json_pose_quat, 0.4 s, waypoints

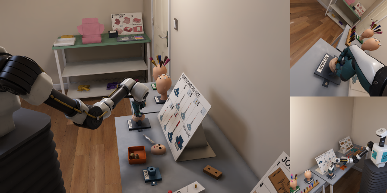R 623 -230 66, 6 3 -100, 81 58 6, 2, tips 18 34 106, 19 58 108, 6 44 69, -10 41 62, -21 40 56. Base. Camera -492 -878 778, 80 42 -42, 45 -89 -4
{"arm": {"position": [0.623, -0.230, 0.066], "rotation": [0.017, 0.456, 0.889, 0.027], "gripper": 0.002, "thumb": [0.018, 0.034, 0.106], "index": [0.019, 0.058, 0.108], "middle": [0.006, 0.044, 0.069], "ring": [-0.010, 0.041, 0.062], "little": [-0.021, 0.040, 0.056]}, "base": [0.000, 0.000, 0.000]}

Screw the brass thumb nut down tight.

{"arm": {"position": [0.622, -0.229, 0.065], "rotation": [0.021, 0.455, 0.890, 0.022], "gripper": 0.007, "thumb": [0.018, 0.031, 0.106], "index": [0.019, 0.063, 0.108], "middle": [0.006, 0.044, 0.068], "ring": [-0.010, 0.041, 0.061]}}
